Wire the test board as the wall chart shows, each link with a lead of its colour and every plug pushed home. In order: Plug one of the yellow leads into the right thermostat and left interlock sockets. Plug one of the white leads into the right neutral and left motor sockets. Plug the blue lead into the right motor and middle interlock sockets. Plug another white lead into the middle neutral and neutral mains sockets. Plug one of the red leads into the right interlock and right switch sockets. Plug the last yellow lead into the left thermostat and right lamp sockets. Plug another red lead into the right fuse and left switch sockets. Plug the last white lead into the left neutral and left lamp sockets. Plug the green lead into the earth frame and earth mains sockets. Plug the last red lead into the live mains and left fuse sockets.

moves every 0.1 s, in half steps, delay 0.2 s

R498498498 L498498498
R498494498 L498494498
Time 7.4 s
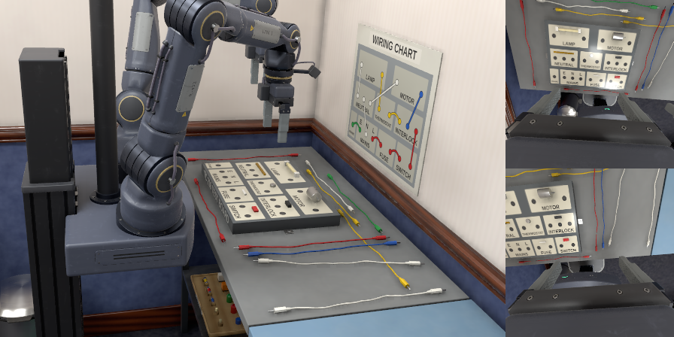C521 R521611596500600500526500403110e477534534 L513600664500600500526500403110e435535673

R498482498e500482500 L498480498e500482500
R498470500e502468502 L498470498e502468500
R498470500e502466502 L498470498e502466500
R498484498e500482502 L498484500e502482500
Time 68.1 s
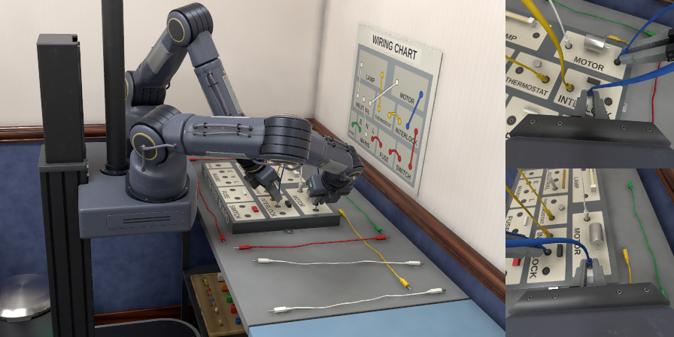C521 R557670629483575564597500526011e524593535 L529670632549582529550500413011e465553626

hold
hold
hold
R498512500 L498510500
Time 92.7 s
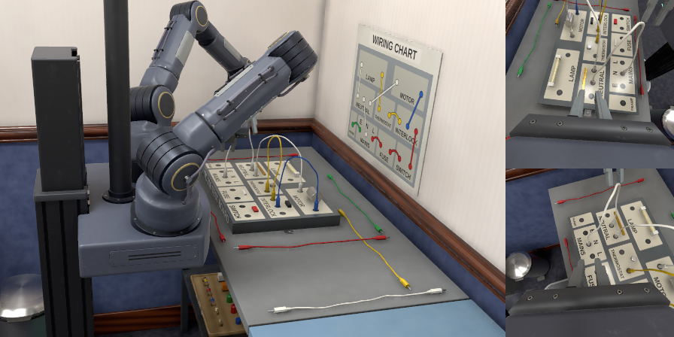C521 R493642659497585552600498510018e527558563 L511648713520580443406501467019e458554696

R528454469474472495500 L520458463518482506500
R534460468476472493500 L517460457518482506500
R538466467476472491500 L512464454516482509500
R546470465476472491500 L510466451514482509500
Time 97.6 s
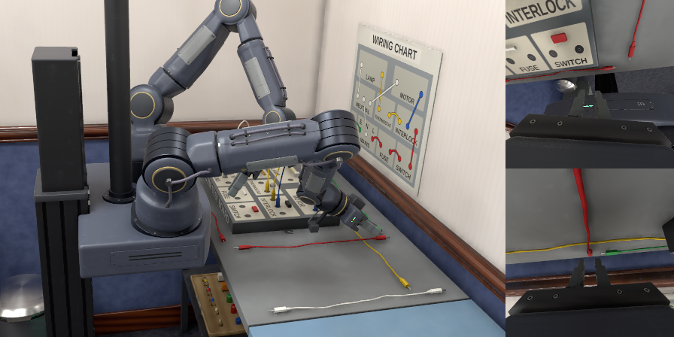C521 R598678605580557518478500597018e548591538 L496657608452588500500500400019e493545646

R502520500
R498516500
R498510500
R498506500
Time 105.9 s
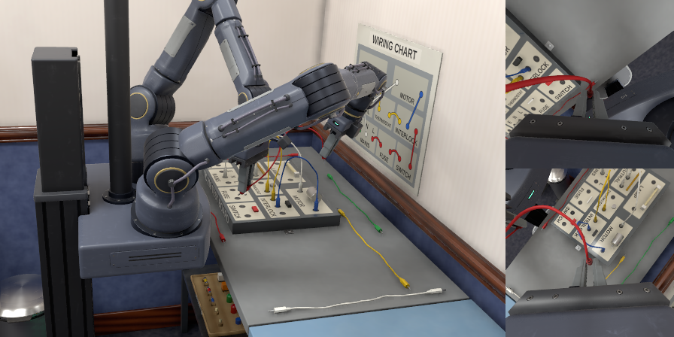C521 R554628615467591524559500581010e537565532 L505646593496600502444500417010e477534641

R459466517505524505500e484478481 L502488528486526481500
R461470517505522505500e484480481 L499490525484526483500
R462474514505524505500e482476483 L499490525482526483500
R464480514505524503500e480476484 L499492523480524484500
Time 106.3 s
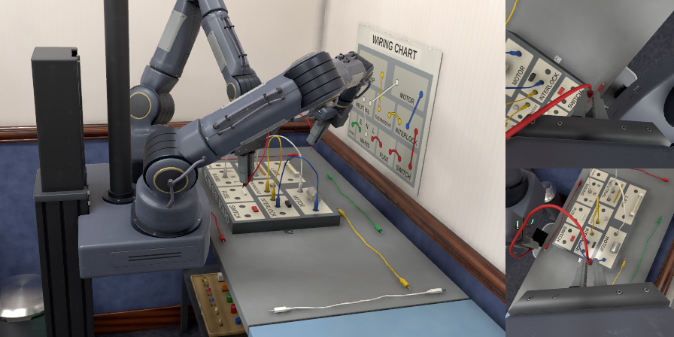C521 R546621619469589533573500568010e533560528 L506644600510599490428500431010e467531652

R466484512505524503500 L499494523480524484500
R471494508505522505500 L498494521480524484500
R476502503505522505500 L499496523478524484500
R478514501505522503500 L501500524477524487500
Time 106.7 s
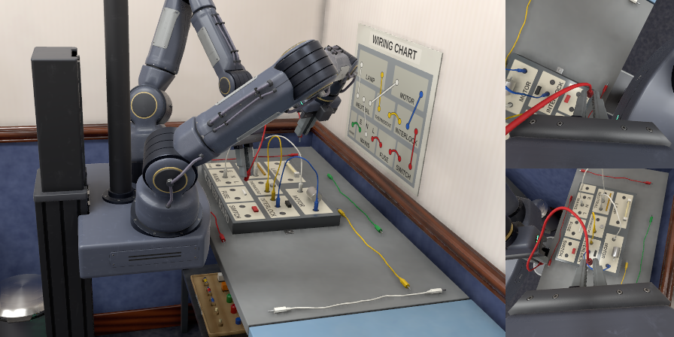C521 R539618622473587542584500554010e528554525 L506642605518594472416500445010e459532663

R480526500507522503500 L504506526475524487500
R483546498507522503500 L504516526475524489500
R487568495507522503500 L506526525475522489500
R489586494504518501500 L507536523477518491500
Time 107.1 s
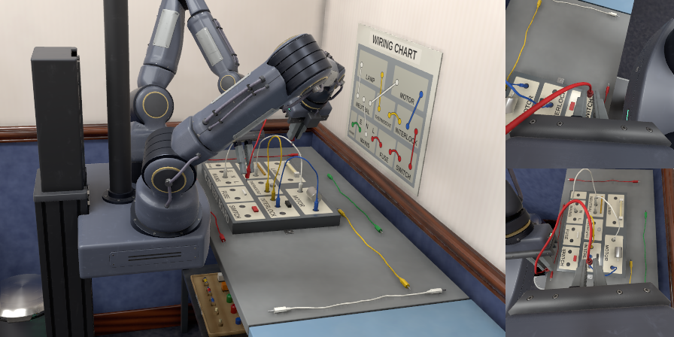C521 R535624622479584550592501538010e526552521 L507644610520585452408499461010e457539678

R491596496504514501500 L504544520484514493500
R493602495502510500500 L501550514489510494500
R497602495502506500500 L500554508493506497500
R497596497 L499554504496504499500
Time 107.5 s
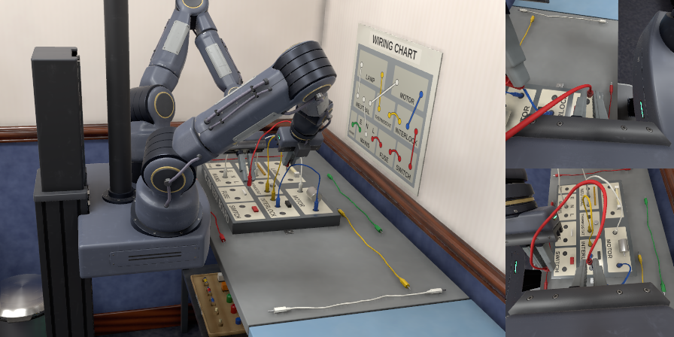C521 R533645621484582555596501528010e530557523 L508653614518577438404500472010e462555695

R497588497500502500500 L500550500
R498570498 L498542500
R498550498 L498536500
R500530498 L498526500
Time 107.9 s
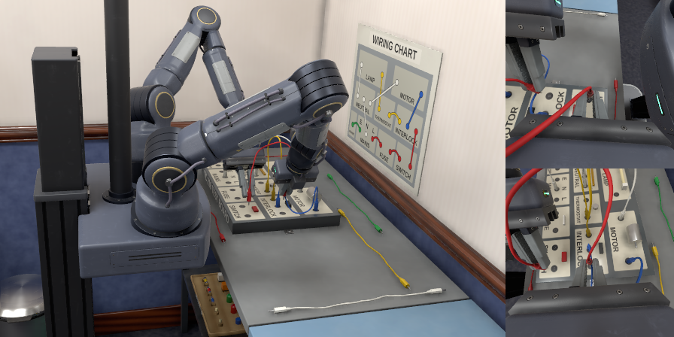C521 R533664621484582555596501526010e537566528 L508664615517575436404500473010e470565700

L498512498
hold
hold
hold
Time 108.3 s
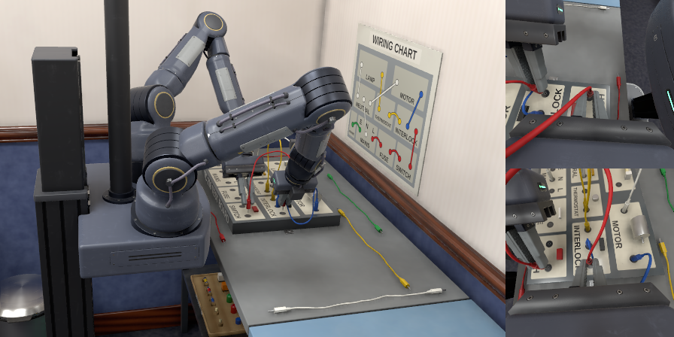C521 R533668621485582555597501526010e539568530 L508668615518575437404500473010e472567700

hold
hold
R498506498 L500504500
R499512496502500498500 L500510500
R499514496 L500512498
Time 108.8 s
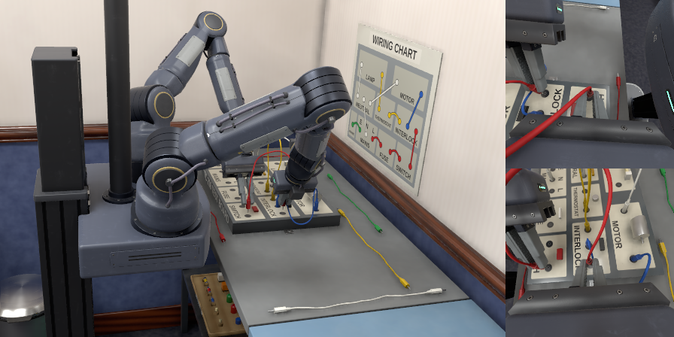C521 R533668621485582555597501526010e539569530 L508668615517575437404500473010e473568700

R498512498 L498510498
R498510498 L498508498
R498508498 L498508500
L500506500
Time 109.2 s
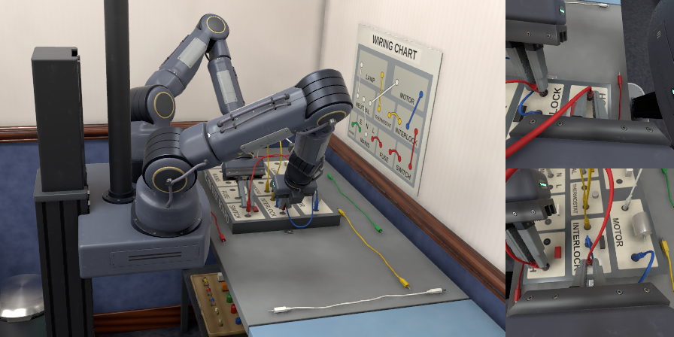C521 R533671621485582556597499526010e540570531 L508671615517575437404500473010e474570700

hold
hold
hold
R500510498 L500508500
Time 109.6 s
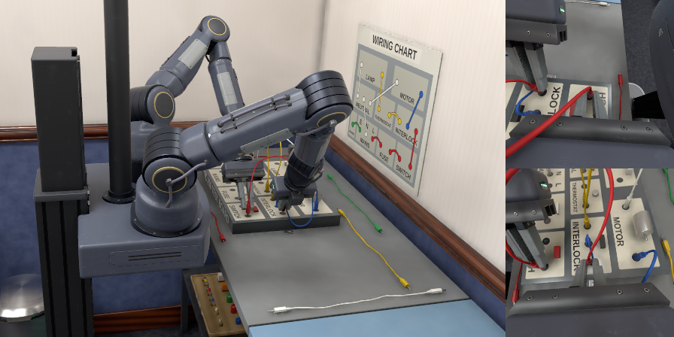C521 R533672621485582556597499526010e540570531 L508671615517575436404500473010e475570701

R500516498 L500516498
R498522498 L500520500
R498526498 L500524500502500500500
R498526500 L500524500
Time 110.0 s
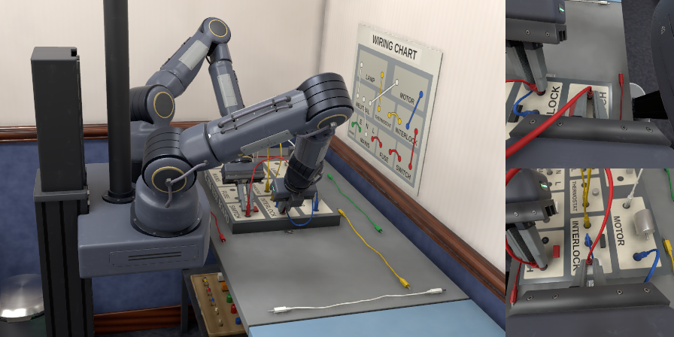C521 R533673621485581556596499526010e541572531 L508673615518575436404500474010e476572701

R500526498496500501500 L500526500
R500528498
hold
hold
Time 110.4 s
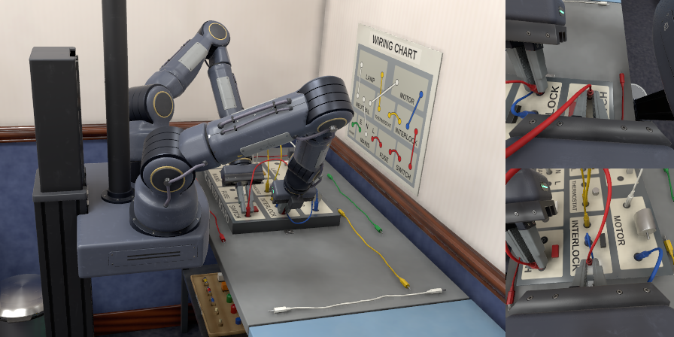C521 R533674621485580558596499526011e541573530 L508674615518574435404501474011e476575703

hold
R500514498496500501500 L500510500502500502500
R498502498500500500510 L500500500502500500510
R498500498500500498508 L500498500502500500508
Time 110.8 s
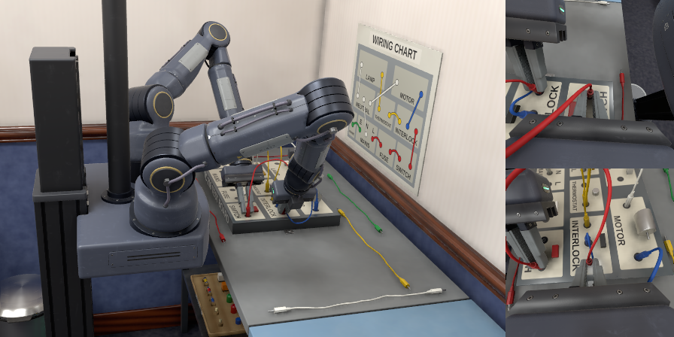C521 R533674621485580558596499526010e541574530 L508674615518574435404500473010e475575703

hold
L500498500502500498500
hold
R500498498
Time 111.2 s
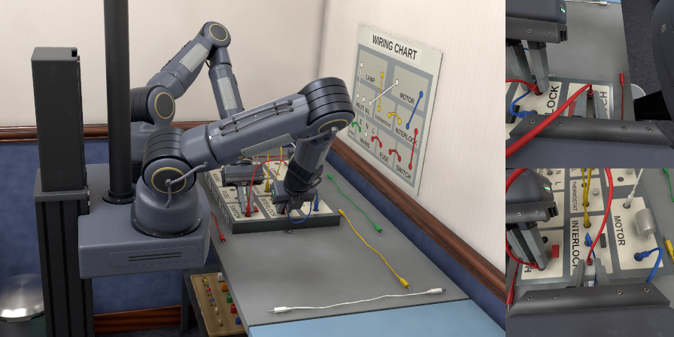C521 R533674621485580558596498526018e541573530 L509674615518574435404501474018e475575703

R499496496 L496498501500500500506
R501482487 L494486511
R505466474 L491468526
R508448461 L485450542
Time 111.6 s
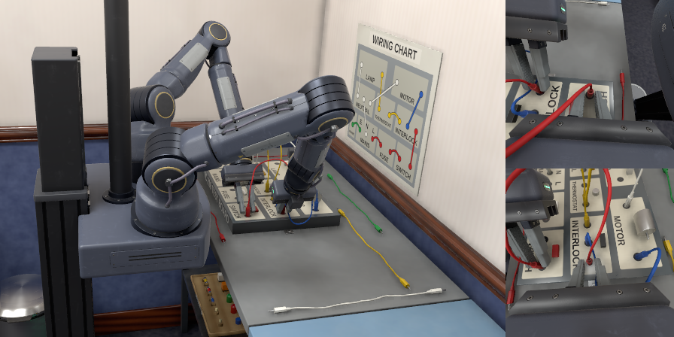C521 R533672620486580558596498526018e540572528 L508673616519574435404501474018e473574703

R512434450 L483438551e398458512
R514424444 L481428555502500502500e393448497
R519418438498500500500 L481418553e391440481
R525426437494500499500 L484410538506500501500e409428457
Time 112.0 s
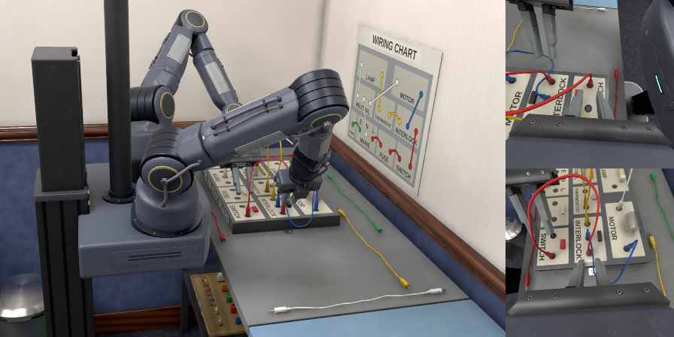C521 R536658610486580558596498526018e533565513 L505660627518574436404501473024e451564705

R532434440487500497500 L490400519513500503500e427412430
R539450444483500496500 L495396497518500506500e448404405
R543466452478500495500 L502402479520500506500
R546482459474500493500 L511408467524500507500
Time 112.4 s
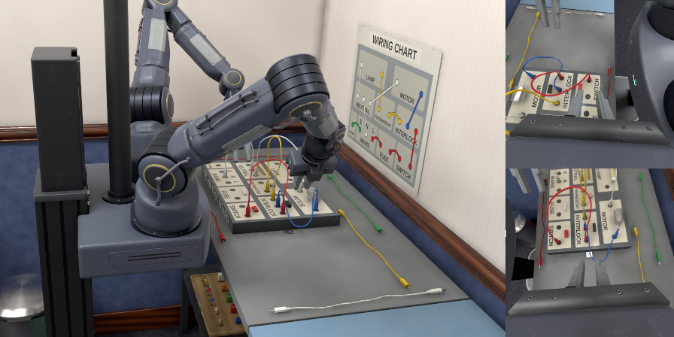C521 R543644597488586550596498526018e522556504 L503639632517581443404501473024e435545690

R550494465470500492500 L520414461526500509500
R546504467470502492500 L530436471524500507500
R541510474472502492500 L538454486522502505500e545518539
R538514477472500492500 L548470502520502506500
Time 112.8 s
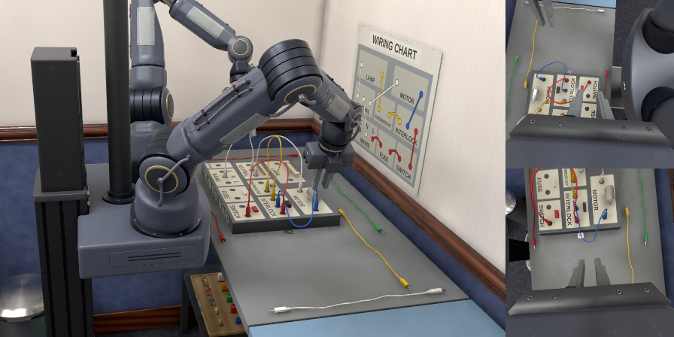C521 R554642588493595531597499526018e521552510 L507621626512591460404501473024e434533672

R543518472467500491500 L564486519522502505500
R545522470465500489500 L577502534522502505500
R545524472465500489500 L584514545519502504500
R543526472465500489500 L585522551519504504500
